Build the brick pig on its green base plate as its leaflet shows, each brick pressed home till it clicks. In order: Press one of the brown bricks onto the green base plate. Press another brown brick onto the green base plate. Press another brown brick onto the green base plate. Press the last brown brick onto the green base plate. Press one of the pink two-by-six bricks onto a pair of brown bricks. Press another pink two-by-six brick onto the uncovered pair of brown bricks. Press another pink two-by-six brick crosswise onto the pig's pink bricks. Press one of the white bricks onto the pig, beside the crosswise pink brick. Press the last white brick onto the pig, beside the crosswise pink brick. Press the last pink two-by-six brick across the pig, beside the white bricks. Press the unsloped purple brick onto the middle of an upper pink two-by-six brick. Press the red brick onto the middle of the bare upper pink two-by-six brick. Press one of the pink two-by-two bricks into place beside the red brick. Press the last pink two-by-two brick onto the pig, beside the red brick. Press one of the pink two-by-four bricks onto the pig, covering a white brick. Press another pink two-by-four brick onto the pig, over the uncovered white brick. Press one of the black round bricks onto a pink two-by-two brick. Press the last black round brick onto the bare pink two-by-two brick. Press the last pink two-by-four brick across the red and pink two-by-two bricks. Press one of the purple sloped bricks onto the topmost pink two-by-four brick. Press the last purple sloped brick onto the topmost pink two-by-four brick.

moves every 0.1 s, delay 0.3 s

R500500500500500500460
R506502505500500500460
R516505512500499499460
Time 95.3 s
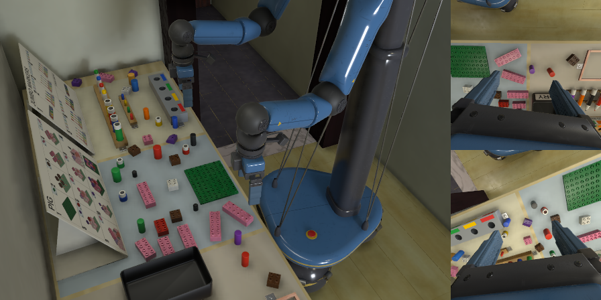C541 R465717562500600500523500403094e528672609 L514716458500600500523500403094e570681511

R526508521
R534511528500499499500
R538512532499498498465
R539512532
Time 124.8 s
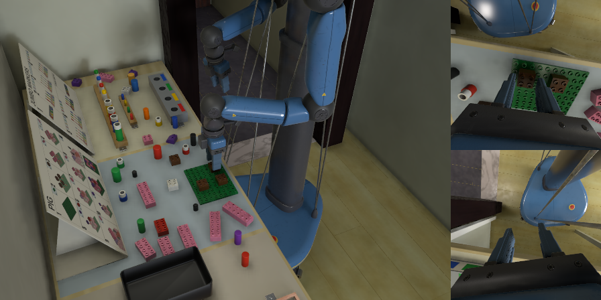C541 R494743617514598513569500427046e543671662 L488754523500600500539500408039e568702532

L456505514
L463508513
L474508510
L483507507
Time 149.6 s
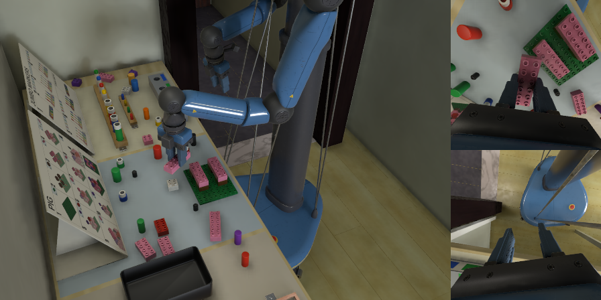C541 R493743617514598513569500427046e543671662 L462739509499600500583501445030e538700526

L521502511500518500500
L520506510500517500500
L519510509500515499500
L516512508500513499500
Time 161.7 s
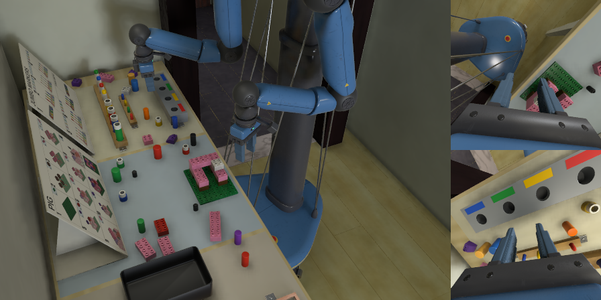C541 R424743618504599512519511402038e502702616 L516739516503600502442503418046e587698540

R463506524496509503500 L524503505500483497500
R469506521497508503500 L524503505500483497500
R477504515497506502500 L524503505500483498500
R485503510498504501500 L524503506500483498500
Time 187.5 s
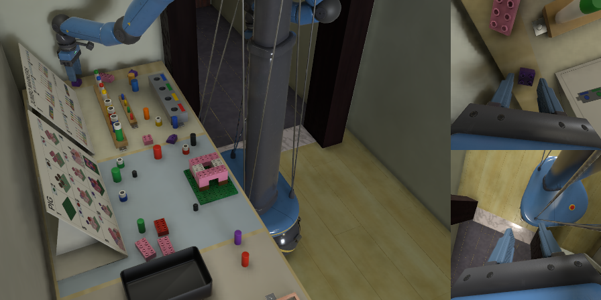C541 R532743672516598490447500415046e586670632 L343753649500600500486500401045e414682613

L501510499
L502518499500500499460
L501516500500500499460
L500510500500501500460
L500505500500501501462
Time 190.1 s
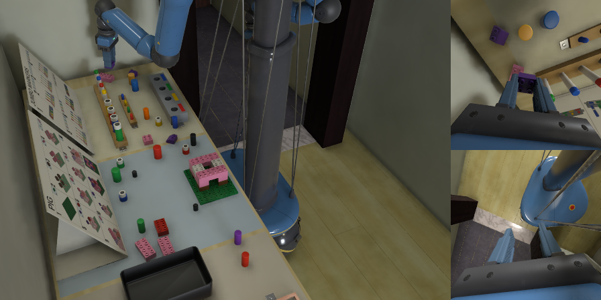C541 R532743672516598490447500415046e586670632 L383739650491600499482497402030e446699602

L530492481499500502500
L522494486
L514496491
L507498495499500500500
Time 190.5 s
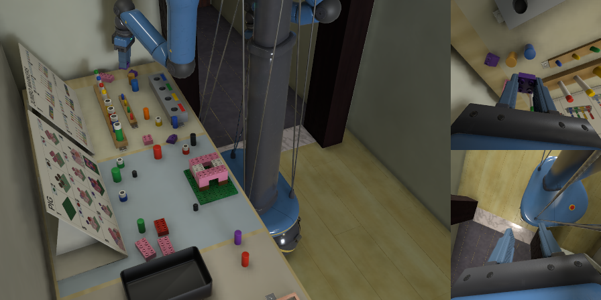C541 R532743672516598490447500415046e586670632 L399734642486599498481495402030e460702591

hold
L500500500500500500500
hold
B499500501
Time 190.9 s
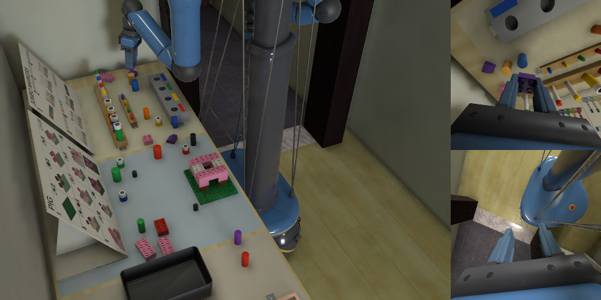C541 R532743672516598490447500415046e586670632 L405733638485599497481494402030e465702586

B491502508
B478505522
B463508537
B451510548
B445511553
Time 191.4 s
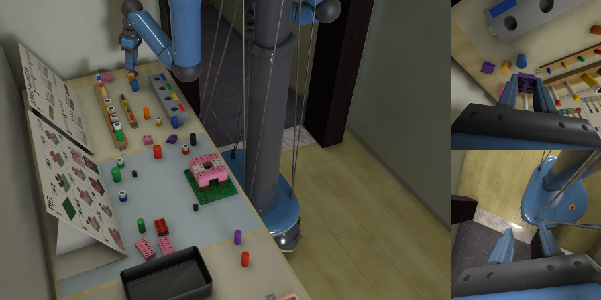C541 R532743671516598490448500415046e587670631 L405733637486599496482494402030e466702585

B446510552
B453508547
B464506537
B478504523
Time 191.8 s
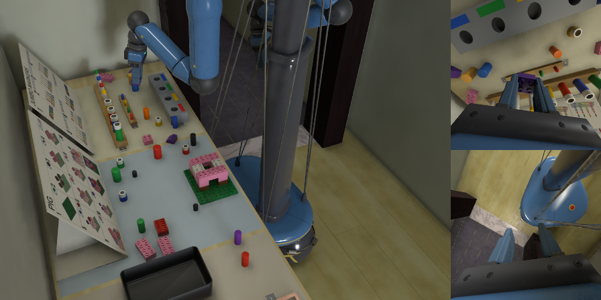C541 R538743658517598492460500408046e598670627 L417733607486599495495494400030e485702564

B492503510
B498506508
B494514516
B486523527
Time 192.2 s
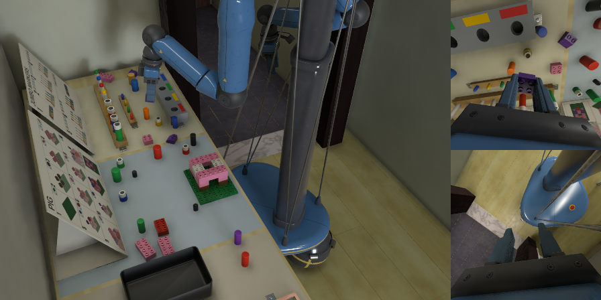C541 R547743648518598495471500404046e608670624 L432732584486599494506495400030e503702549

B481530536
B477534541
B476536544
B477535543
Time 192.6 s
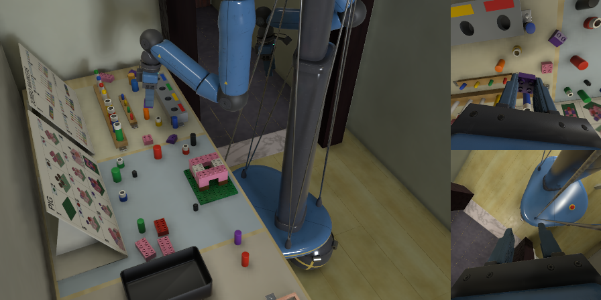C541 R542744644519598494476499403046e607670621 L432733574488599492511493401030e506702541

B479532540
B483526534
B488519526
B493512516
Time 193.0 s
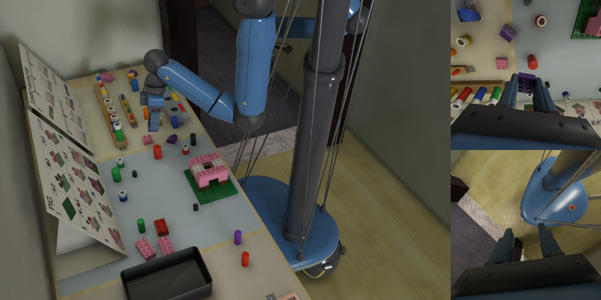C541 R541743624519598498488500401046e607670611 L440733540488599491524495403030e517702519

hold
hold
L498500503
hold
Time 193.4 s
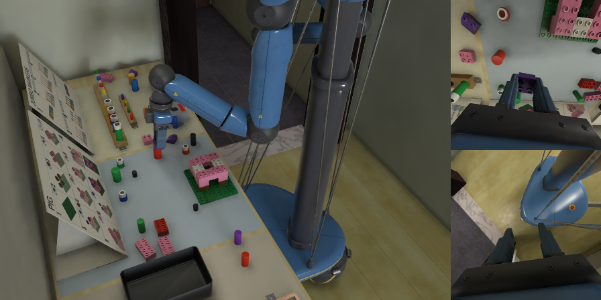C541 R541743613519598500497500400046e607670606 L447733521489599491532495405030e525702506

hold
hold
L512501501501499499500 B500500500
L525503504502498498500
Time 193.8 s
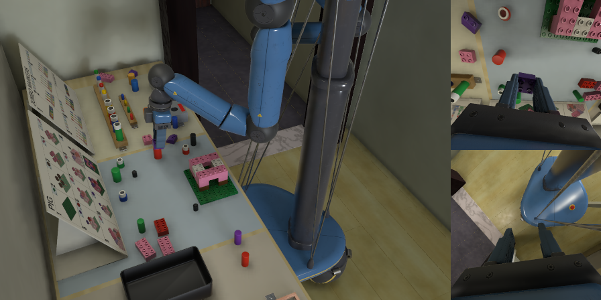C541 R540744615519598499497500400046e607670606 L446733523489599490532494405030e525702506

L538504505504498496500
L548504504505497496500
L550506500504497496500
L545508498504497495500
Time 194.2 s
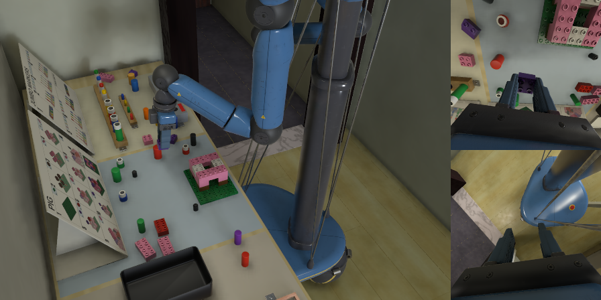C541 R540743614519598499496500400046e607670606 L451734523490599491533495406030e529702505

L536509498503498495500
L526509498502498497500
L517507499501499498500
L510504499
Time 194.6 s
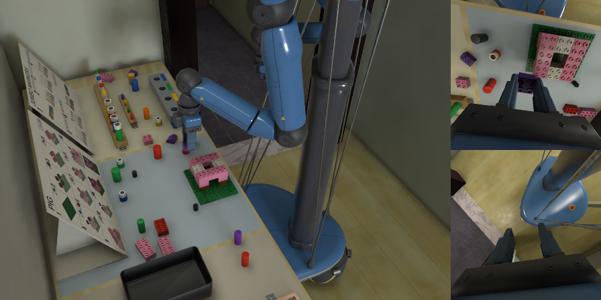C541 R540743614519598499497500400046e607670606 L472736524497600498537499407030e546700499

L505502499501500499500
hold
L500500500
hold
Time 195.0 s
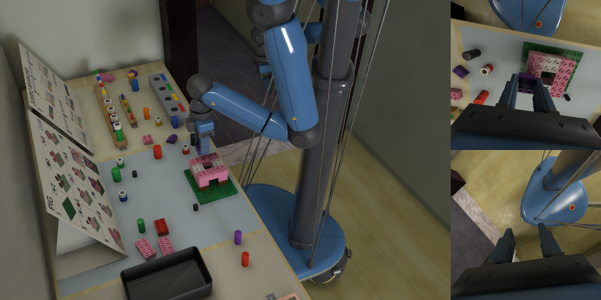C541 R540743614519598499496500400046e607670606 L480739523500600499539499408030e553697495

hold
L500503501499499500500
L499507501
L499507501
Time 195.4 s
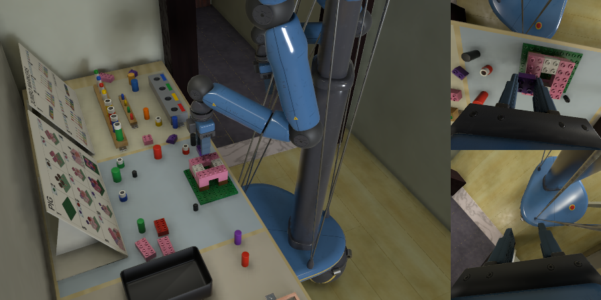C541 R540743614519598499496500400046e607670606 L481739523501600500539500408030e554697495

L499505501500499501500
L500505500
L500505500500500500500
L500506500
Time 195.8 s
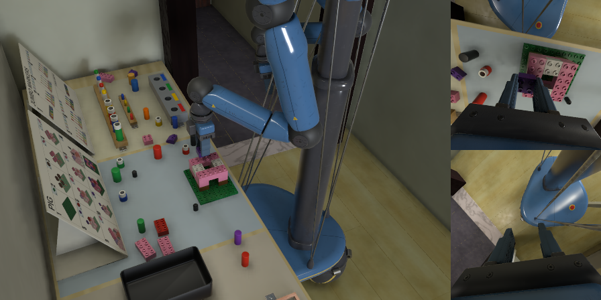C541 R540743614519598499497500400046e607670606 L481742524500600500540499408030e553697495

L500507500
L500508500
L500511500
hold
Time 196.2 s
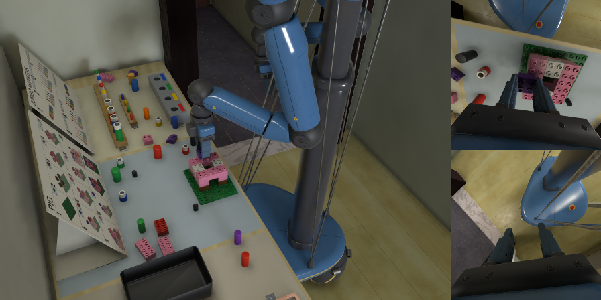C541 R540743614519598499497500400046e607670606 L481744524500600499540499408030e554697495

hold
L500506500500500500510
L500502500500500500509
L501501500
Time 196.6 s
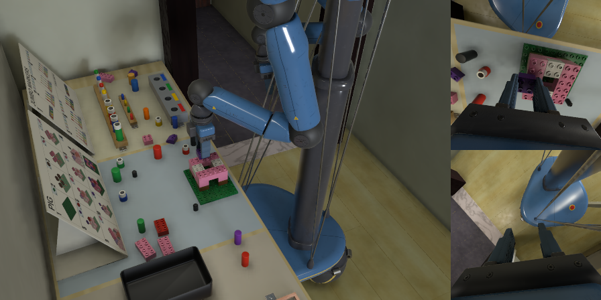C541 R540744614519598499497500400046e607670606 L481744524500600499540499408030e554697495

hold
hold
L500498500
L500487500
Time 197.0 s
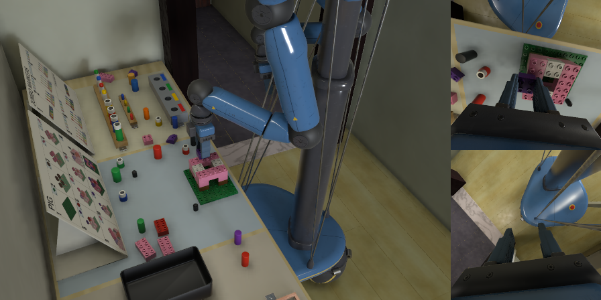C541 R540743614519598499496500400046e607670606 L481744524501600499540499408034e554697495

L497477497500500500515
L488481480
L478490462499500500500
L474499454
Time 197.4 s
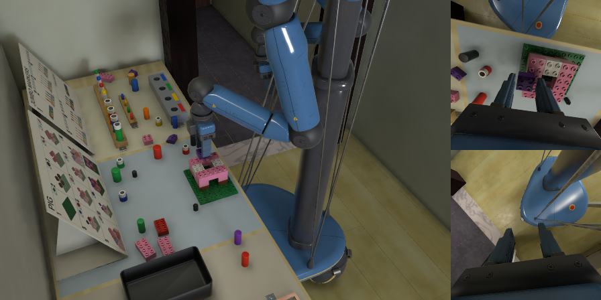C541 R540743614519598499496500400046e607670606 L481740524500600499540499408039e554697495

L474506453
L475511452
L476513452
L477515452
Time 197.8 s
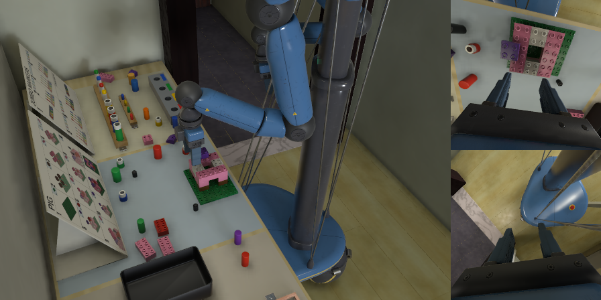C541 R540743614519598499496500400046e607670606 L472737508500600499540499408054e550699505

L478516452499501500500
L479517452
L481518453499502500500
L483517458
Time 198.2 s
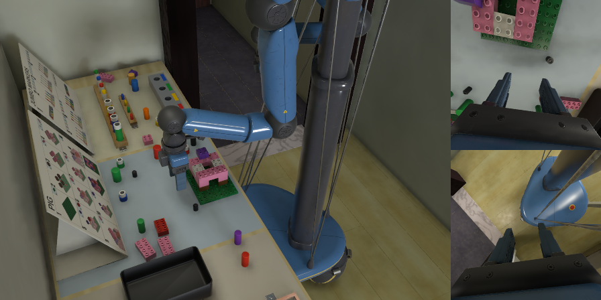C541 R540743614519598499496500400046e607670606 L462743487501600499540499408054e538701511

L486515464500501500500
L489512473
L493509482
L497504491
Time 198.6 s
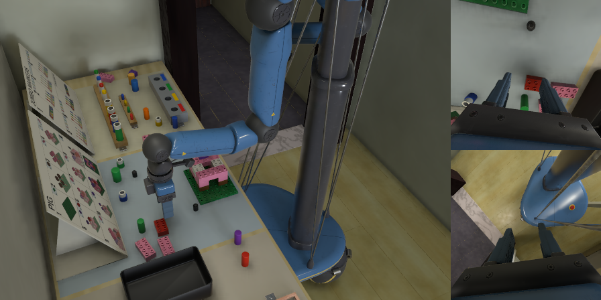C541 R540743614519598499496500400046e607670606 L455750467501600500538499407054e525702507

L499501497
hold
hold
L500510501500501501500
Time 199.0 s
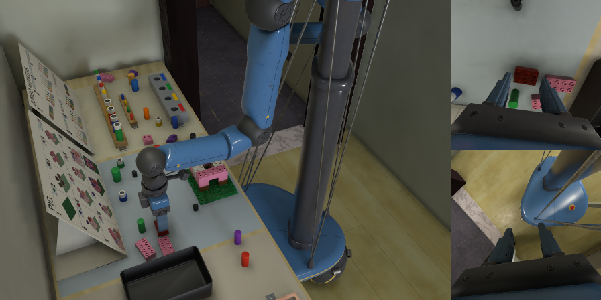C541 R540743614519598499496500400046e607670606 L452753460501600500538499407054e519702503

L500519501501501501460
L500517500501500500460
L500510500500500500460
L500504500
L500501500
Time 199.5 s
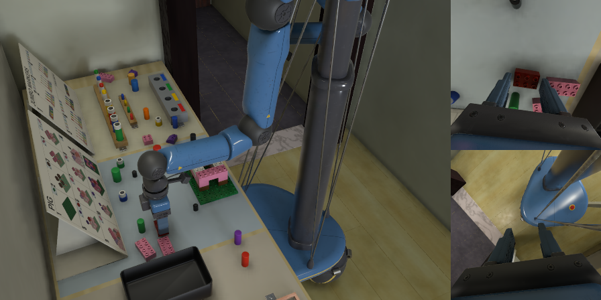C541 R540743614519598499497500400046e607670606 L452758461500600500537500407054e520702504

hold
hold
L500500500500500500490
L500500500500500500490
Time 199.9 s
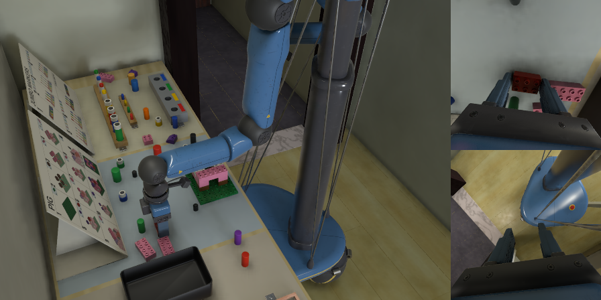C541 R540743614519598499496500400046e607670606 L452760461500600500537500407054e520702504

L500500500500500500490
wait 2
L500490500
L502480503
L510475516499499500500
L519474530498499500500
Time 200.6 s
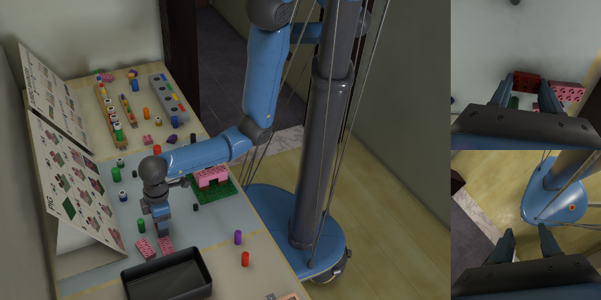C541 R540743614519598499496500400046e607670606 L452760460500600500537500407046e520702504

L524474537498499499500
L526475538498499499500
L527477538
L528478537
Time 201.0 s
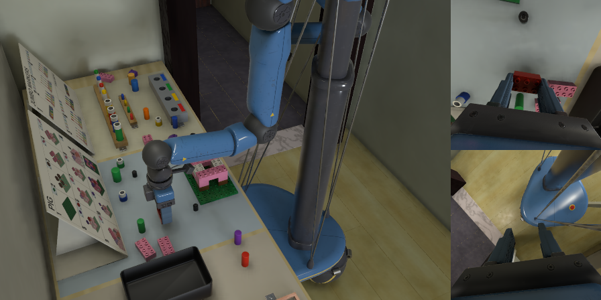C541 R540743614519598499496500400046e607670606 L456750467500600498538499407046e526702507

L531481535
L533486535501499500500
L534494533
L533501528502500500500
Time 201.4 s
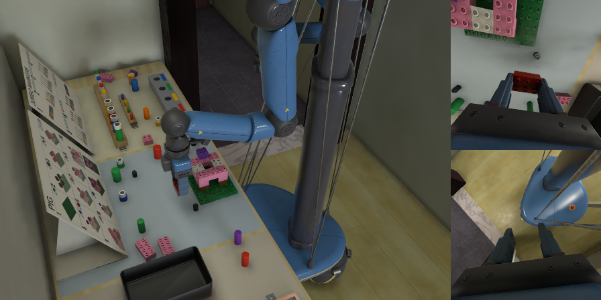C541 R540743614519598499497500400046e607670606 L467740484500600496538496408046e540701512

L529507521503500500500
L522510515
L514508510502500500500
L508505505
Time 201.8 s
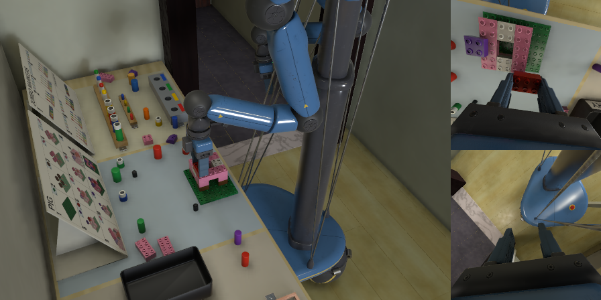C541 R540743614519598499497500400046e607670606 L482736498500600497539497408046e559696512

L503503502
hold
hold
hold
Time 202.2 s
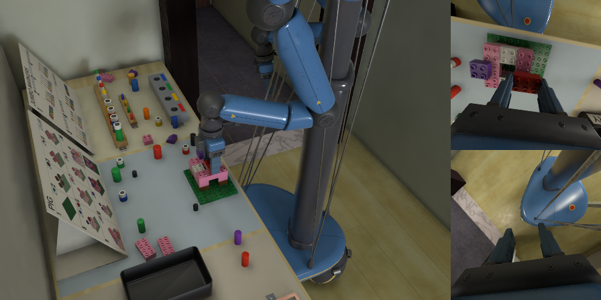C541 R540743614519598499496500400046e607670606 L488740503500600500539500408046e568691511

L500503500500499499500
L501507500
L500507500
L500505500
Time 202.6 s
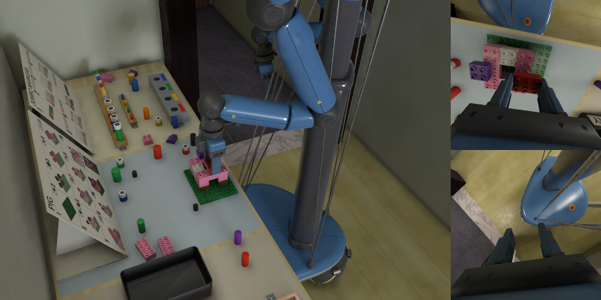C541 R540743614519598499496500400046e607670606 L489740503500600500539500408046e568691511

L500505500
L500505500
L500506500
L500508500
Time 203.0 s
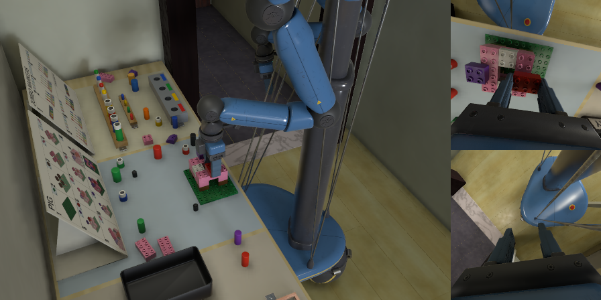C541 R540743614519598499496500400046e607670606 L489743503500600500540500408046e568691511

L500510500
L500511500
L500512500
hold
